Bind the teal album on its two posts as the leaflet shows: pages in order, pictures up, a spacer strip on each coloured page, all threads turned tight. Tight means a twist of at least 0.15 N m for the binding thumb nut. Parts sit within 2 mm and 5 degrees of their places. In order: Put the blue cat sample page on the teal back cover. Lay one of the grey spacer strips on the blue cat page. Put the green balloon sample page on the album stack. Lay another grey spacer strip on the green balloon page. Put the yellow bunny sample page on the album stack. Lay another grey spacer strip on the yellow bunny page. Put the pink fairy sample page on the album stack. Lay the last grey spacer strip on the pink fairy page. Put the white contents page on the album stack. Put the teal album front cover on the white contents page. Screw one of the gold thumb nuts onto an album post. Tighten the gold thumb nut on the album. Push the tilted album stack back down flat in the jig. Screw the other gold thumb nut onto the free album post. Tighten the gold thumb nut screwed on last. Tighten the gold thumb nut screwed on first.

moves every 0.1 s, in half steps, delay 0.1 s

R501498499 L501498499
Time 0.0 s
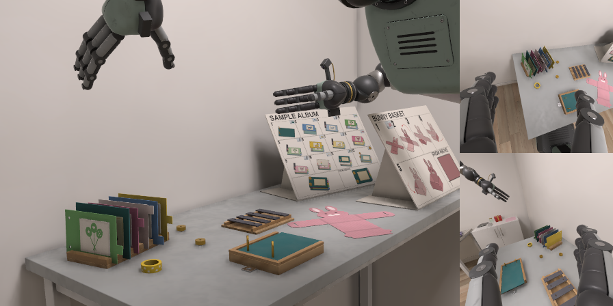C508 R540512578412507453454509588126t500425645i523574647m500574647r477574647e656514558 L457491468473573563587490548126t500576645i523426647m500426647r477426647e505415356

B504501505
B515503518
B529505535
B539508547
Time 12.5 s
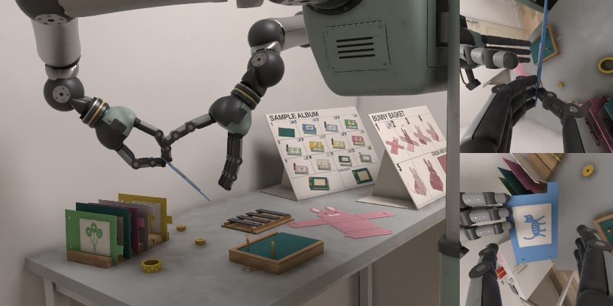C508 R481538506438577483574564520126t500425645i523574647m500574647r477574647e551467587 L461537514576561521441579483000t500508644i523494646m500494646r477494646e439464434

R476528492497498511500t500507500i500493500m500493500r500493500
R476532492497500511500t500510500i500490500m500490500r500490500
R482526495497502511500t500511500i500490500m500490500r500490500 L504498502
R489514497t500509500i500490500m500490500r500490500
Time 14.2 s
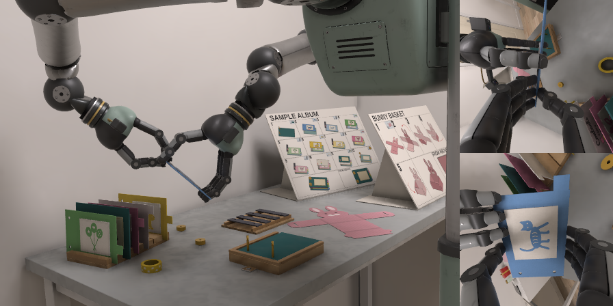C508 R475546504432571481568571519097t500439645i523553646m500553647r477553647e554478588 L461536514576561521441579483000t500510645i523493647m500493647r477493647e439464434

L501498499t500501500i500499500m500499500r500499500
L493490496i500499500m500499500r500499500
R506498500 L483482494503502503500t500503500i500497500m500497500r500497500
R515504502499504496500 L471478492511510512500t500504500i500496500m500496500r500496500
R527508505496512487500 L461476490522520523500t500503500e500452503
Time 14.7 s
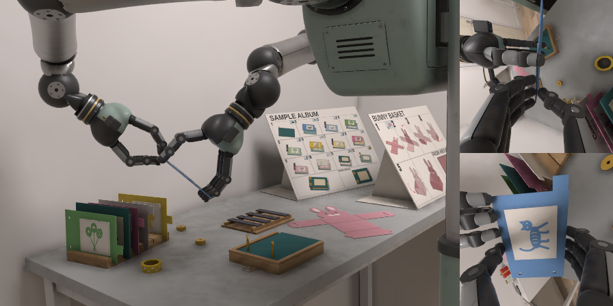C508 R476546505432571482569570518097t500439645i523553646m500553646r477553646e554478588 L457534513574563521438577488004t500512645i523490647m500490647r477490647e439461434

R549516512492524477500 L468488492533532532500i500497500m500497500r500497500
R570524517490534466500e475482488 L479502495541540541500t500501500
R585530524487542454500e472478485 L485508495542542545500
R598536529486550447500e476478489 L483506497541544547500
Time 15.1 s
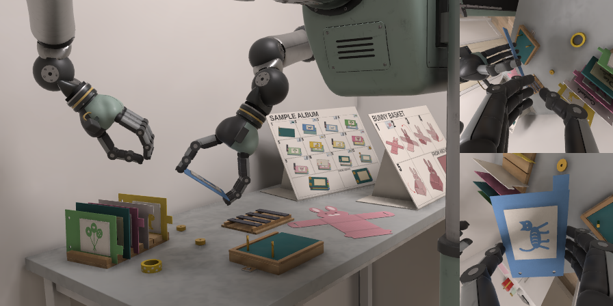C508 R490552509448585489586551494097t500439645i523553646m500553646r477553646e550475585 L450534512560577523420554528009t500514645i523487647m500488647r477488647e439453429

R602540530490554449500e469460482 L483508497535548546500
R604540532497556450500e457434474 L483508499530550546500
R604540532502560449500e452426466 L483510499528552548500
R599542530504558452500e459442467 L483510497525554548500
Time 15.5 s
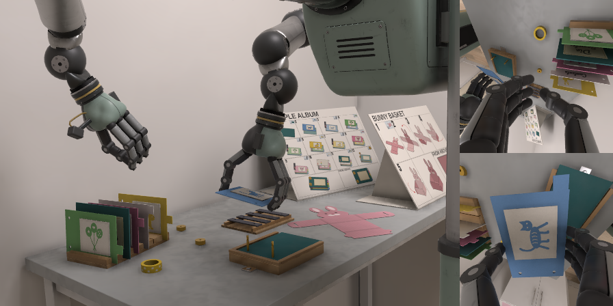C508 R513561515480598500587517454097t500439645i523553646m500553646r477553646e542464581 L445537512539589525427514567009t500514645i523487647m500487647r477487647e440447425

R583548524506548462500e477486481 L483508497520554547500
R562554519505536470500e490524493 L483508497517556547500
R536546510502518482500e497532497 L486508500514556547500
R515534505 L485510498510558548500
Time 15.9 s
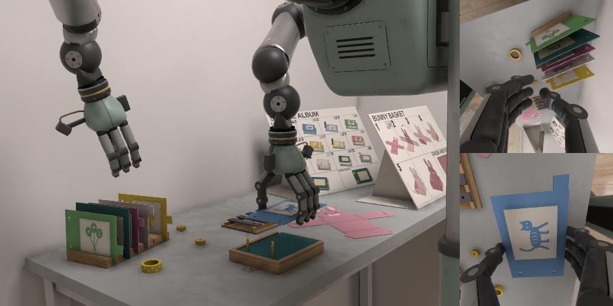C508 R526571519502600505574502432097t500439645i523553646m500553646r477553646e539464578 L441539511519595526457485589009t500514645i523487647m500487647r477487647e441443423

R504516502 L485510498504558548500
R504504499500500500500 L485510498500558547500
L485508498496560548500e501500518
L485510498493558548500e498514518
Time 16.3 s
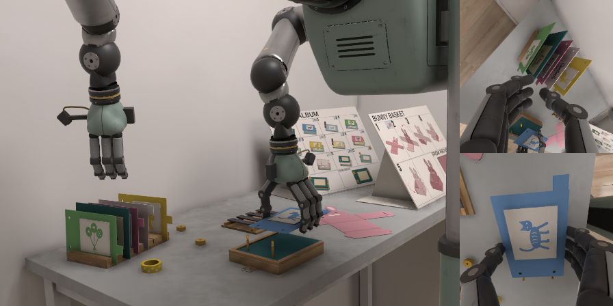C508 R527574519504600505573500432097t500439645i523553646m500553646r477553646e539467577 L436541511496597525507475597009t500514645i523487647m500487647r477487647e441439425

L487510498490552542500e498510518
L489506500490544536500e495518510
L493506498493532525500
L497504497498518515500
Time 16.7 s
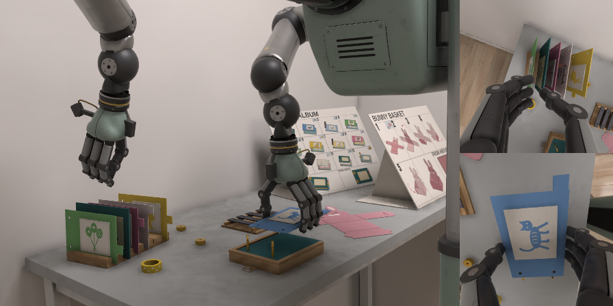C508 R526574519504600505573501432097t500439645i523553646m500553646r477553646e539467577 L433544511476594524548490587009t500514645i523487647m500487647r477487647e441442427

L499500499500508508500
hold
hold
hold
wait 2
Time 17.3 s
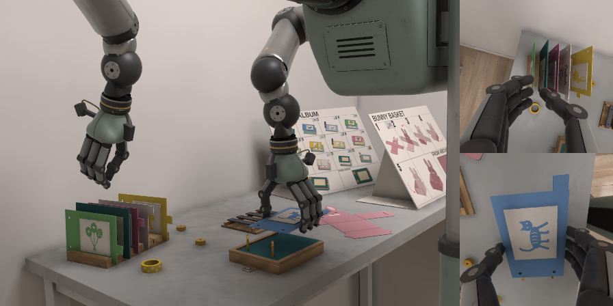C508 R526574519504600505573501432097t500439645i523553646m500553646r477553646e539467577 L432544510473593526553492584009t500514645i523487647m500487647r477487647e441442427

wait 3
R495500491
R486502483501500501500
R481504477
R480504475503500500500
R484504480
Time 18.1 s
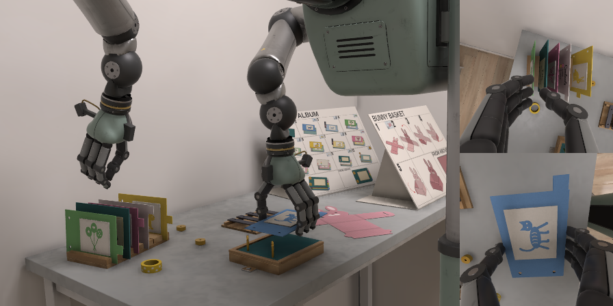C508 R523575516503600505573501432097t500439645i523553646m500553646r477553646e535469572 L432544510473593526553492584009t500514645i523487647m500487647r477487647e441442427

R489502485
R496502493
R501504499
hold
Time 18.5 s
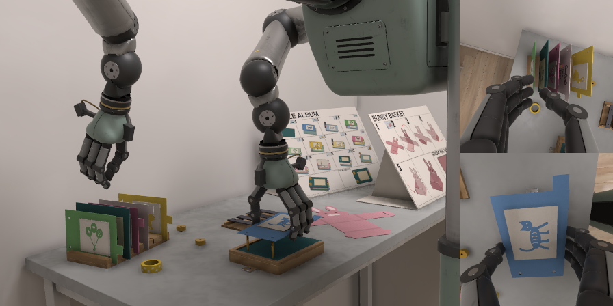C508 R520576513503600506573502432097t500439645i523553646m500553646r477553646e533469570 L432544510473593526553492584009t500514645i523487647m500487647r477487647e441442427

hold
hold
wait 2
R501500501501500501500
hold
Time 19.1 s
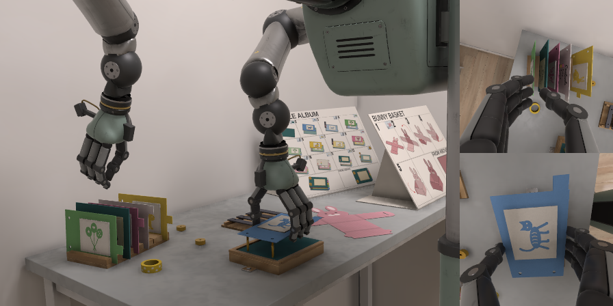C508 R520576513503600506573502432097t500439645i523553646m500553646r477553646e533470570 L432544510473593526553492584009t500514645i523487647m500487647r477487647e441442427

R503500500
R503502500
R503504500
R503504500
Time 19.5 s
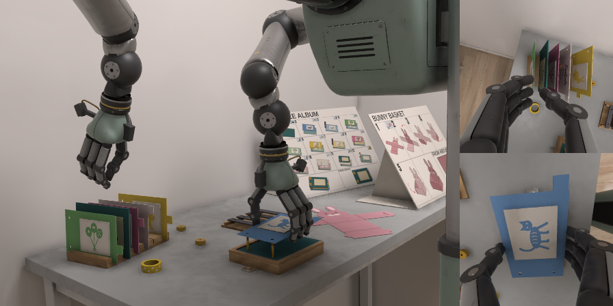C508 R520577513503600507573503432097t500439645i523553646m500553646r477553646e533470570 L432544510473593526553492584009t500514645i523487647m500487647r477487647e441442427

R503506500
R503508500
R503510500
R503512500
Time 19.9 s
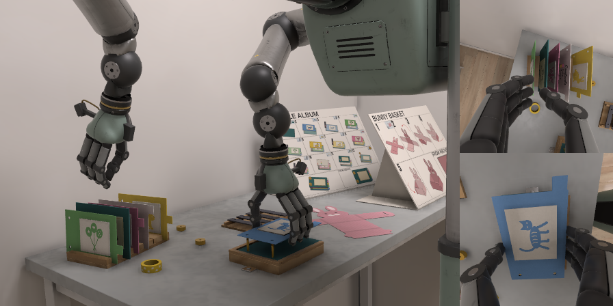C508 R520578513503600507573502432096t500439645i523553646m500553646r477552646e533471570 L432544510473593526553492584009t500514645i523487647m500487647r477487647e441442427

R503512500
R503510500
R503506500
hold
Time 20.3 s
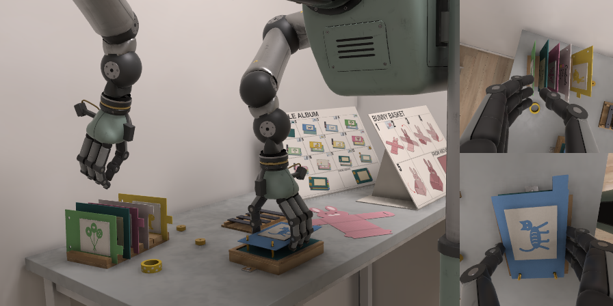C508 R520581513503600507573502432096t500439645i523553646m500553646r477552646e533473569 L432544510473593526553492584009t500514645i523487647m500487647r477487647e441442427

hold
Rt500509501i500496500m500496500r500497500
R503500500t500503500i500499500m500499500r500499500
Rt500499500i500501500m500501500r500501500
hold
Rt500499500i500501500m500501500r500501500
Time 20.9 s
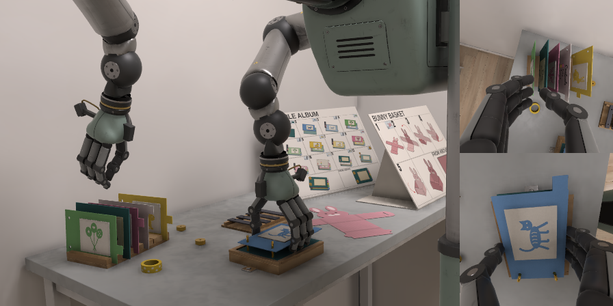C508 R520582513503600507573503432100t500437644i523554646m500554646r477554646e533474569 L432544510473593526553492584009t500514645i523487647m500487647r477487647e441442427

Ri500501500m500501500r500501500
R503488500t500497500i500503500m500503500r500503500
R501472501t500495500i500508500m500508500r500508500
R498450507t500493500i500510500m500510500r500511500
R492440518499500501500t500495501i500511500m500511500r500511500e512450522
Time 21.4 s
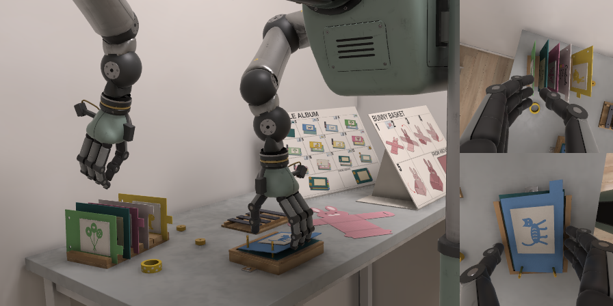C508 R520579513503600507573503432105t500434644i523557646m500557646r477557647e533472570 L432544510473593526553492584009t500514645i523487647m500487647r477487647e441442427

R473458547493500504500t500495501i500509500m500509500r500509500e539454551
R456484579490500507500t500498500
R447502596488500508500t500499500 L504498502
R446508597487500509500
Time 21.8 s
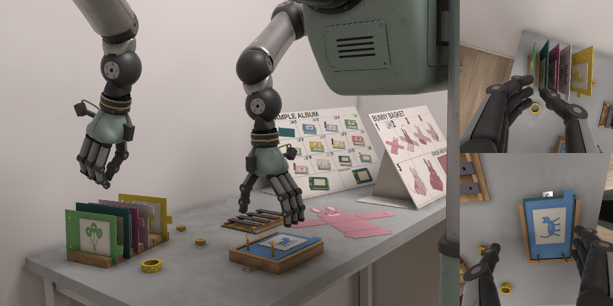C508 R513570526499600501573502432123t500429645i523570646m500570646r477570646e545463583 L432544510473593526553492584009t500514645i523487647m500487647r477487647e441442427

R444508596487500509500
R447508596488500508500
R464510599487500509500e554502534
R484514600487500509500e561502533
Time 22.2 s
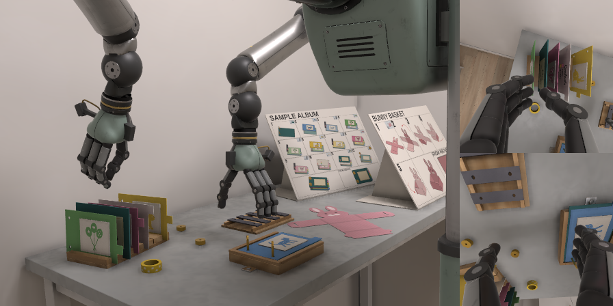C508 R501572545494600493573500432124t500428645i523570646m500570646r477570647e555463590 L432544511473593526553492584009t500514645i523487647m500487647r477487647e441442427

R508514591487500509500e570508534
R531516572491500508500e564506528
R532514546494500505500e550506519
R520504528496500504500
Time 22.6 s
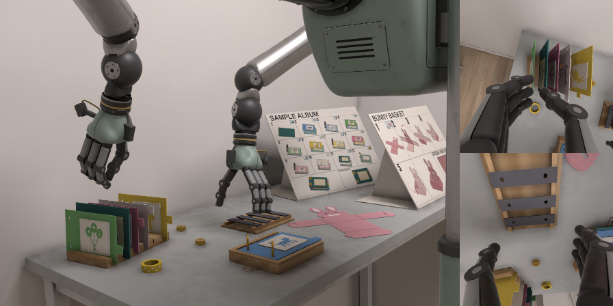C508 R503576566487598483573498432124t500428645i523570646m500570646r477570647e572464598 L432544511473593526553492584009t500514645i523487647m500487647r477487647e441442427

R512502510
hold
hold
hold
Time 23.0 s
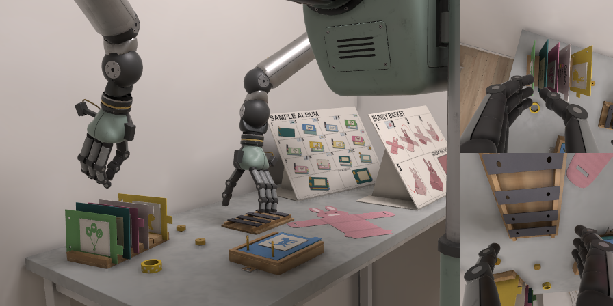C508 R505576568486597482574498432124t500428645i523570646m500570646r477570647e574464599 L432544510473593526553492584009t500514645i523487647m500487647r477487647e441442427

hold
hold
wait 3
R499500499
hold
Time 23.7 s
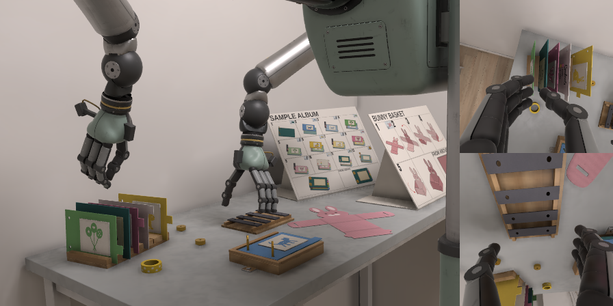C508 R505577568486597482574498432124t500428645i523570646m500570646r477570647e574464599 L432544510473593526553492584009t500514645i523487647m500487647r477487647e441442427

hold
hold
R501504499
R500510500
R497522503
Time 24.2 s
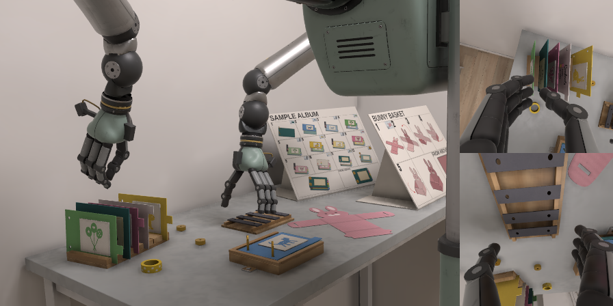C508 R504577568486597482574498432124t500428645i523570646m500570646r477570647e574465599 L432544510473593526553492584009t500514645i523487647m500487647r477487647e441442427

R496530504
R497532503
R497528500
R500520500
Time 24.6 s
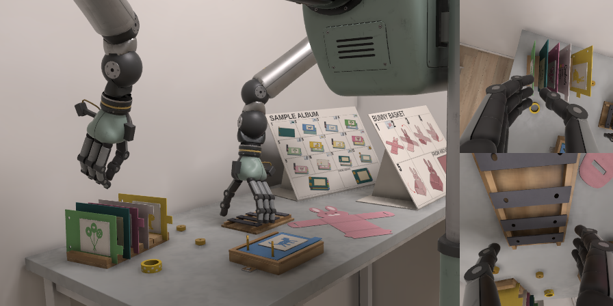C508 R503584569486597482574498432124t500428645i523570646m500570646r477570647e571468598 L432544511473593526553492584009t500514645i523487647m500487647r477487647e441442427

R501512499
R501504499
hold
hold
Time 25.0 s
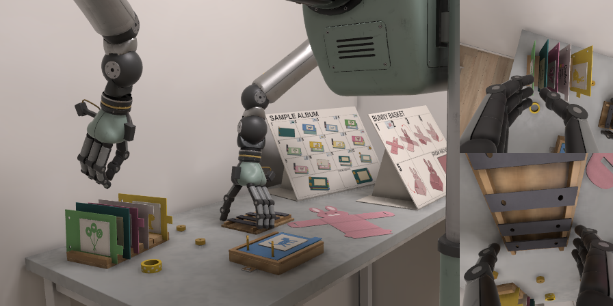C508 R503587569486597482574498432124t500428645i523570646m500570646r477570647e571471597 L432544510473593526553492584009t500514645i523487647m500487647r477487647e441442427

Rt500503500i500507498m500493501
Rt500508502i500512495m500487503
Rt500509502i500512495m500487503
Rt500509502i500510495m500489502
Rt500507501i500507497m500492500
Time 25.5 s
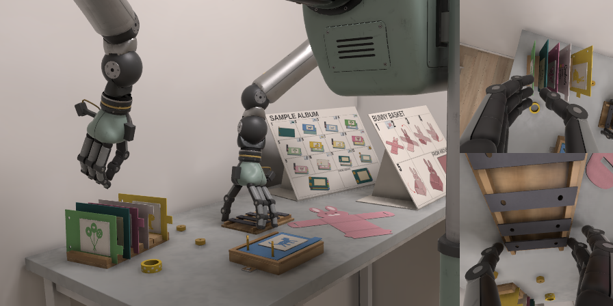C508 R503587569486597482574498432106t500435646i523581642m500558649r477570647e571471597 L432544510473593526553492584009t500514645i523487647m500487647r477487647e441442427

Rt500506501i500505498m500493500
Rt500506500i500504498m500493500
Ri500504498m500490500
Rt500506500i500504498
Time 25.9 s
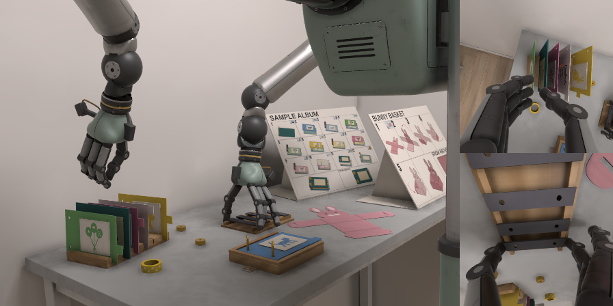C508 R503587569486597482574498432098t500439646i523589639m500554649r477570647e571471597 L432544510473593526553492584009t500514645i523487647m500487647r477487647e441442427

Rt500507500
Rt500508501i500503499
Rm500490501
hold
R501488499
R501474499
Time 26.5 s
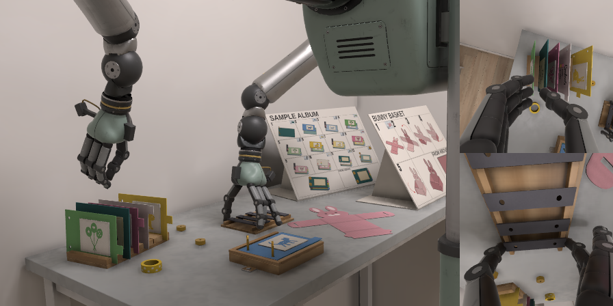C508 R503586569486597482574498432098t500440646i523593637m500555648r477570647e571471597 L432544511473593526553492584009t500514645i523487647m500487647r477487647e441442427

R502450496
R503436486
R507442455
R511458421501500499500e485480495
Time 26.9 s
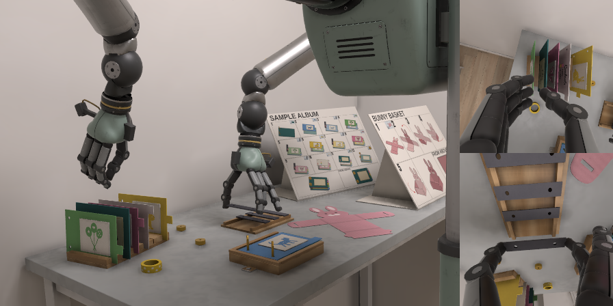C508 R504574564486597482574498432098t500440646i523593637m500555648r477570647e573464599 L432544511473593526553492584009t500514645i523487647m500487647r477487647e441442427

R511472400e464488487
R511482391 L500500497497500500500
R512486390 L500506500493500496500
R514488392 L501516501488498492500
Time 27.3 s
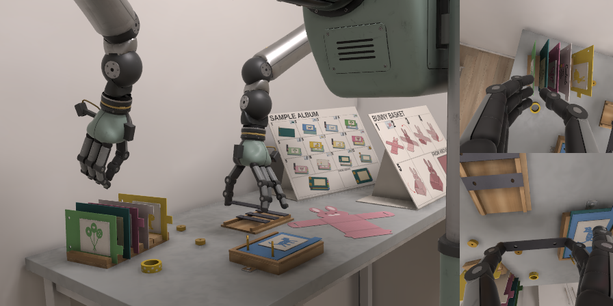C508 R506570541486598483573498432098t500440646i523593637m500555648r477570647e565463596 L432545510474594523553494585009t500514645i523487647m500487647r477487647e441443429

R514486392 L500526503479498487500
R514486392 L500534503474498481500
R512486390 L500536503471496481500
R514490394e428506447 L499536501471496481500
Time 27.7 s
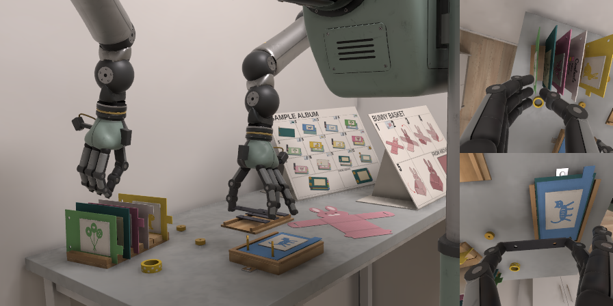C508 R508567517486598483573498432098t500440646i523593637m500555648r477570647e551466587 L432553511486599505551503586009t500514645i523487647m500487647r477487647e442445442

R513506411 L500528500477498484500
R508524435 L501518499485498490500
R507530463 L503510500
R505524487 L503500500497500500500
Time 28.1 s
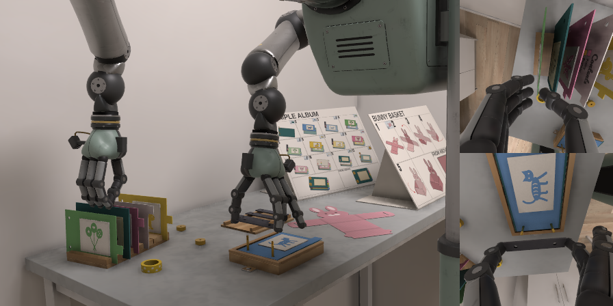C508 R509571502487598483573498432098t500440646i523593637m500555648r477570647e540471578 L432558511495600492550509586009t500514645i523487647m500487647r477487647e444448452

R503512497
R503504500
hold
hold
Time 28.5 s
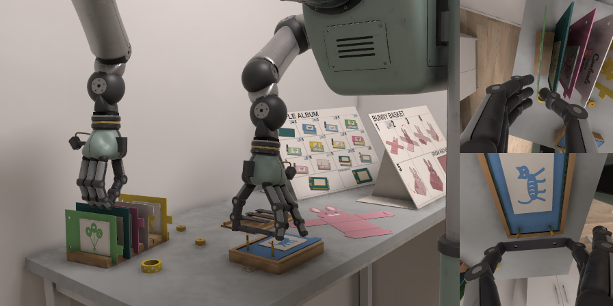C508 R510573502487598483573498432098t500440646i523593637m500555648r477570647e540472578 L432557511495600492550510586009t500514645i523487647m500487647r477487647e444448453

hold
L503498500
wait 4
R503504500 L501504499501500499500
R504508502 L500512497503500497500
R506510500500498500500 L499520496506498497500
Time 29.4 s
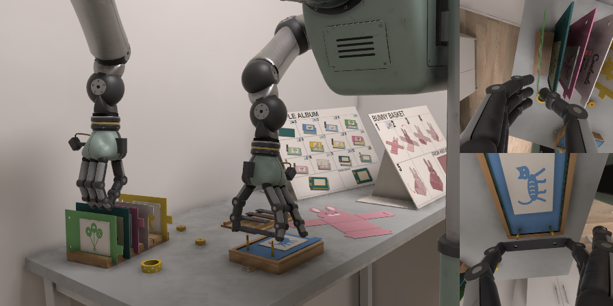C508 R510574502487598483573498432098t500440646i523593637m500555648r477570647e541473578 L432559511496600493551508586009t500514645i523487647m500487647r477487647e444449452

R506510500 L499526496506498497500
R503508500 L500524497504500499500
R503506500 L502518496
R503502500 L501510499
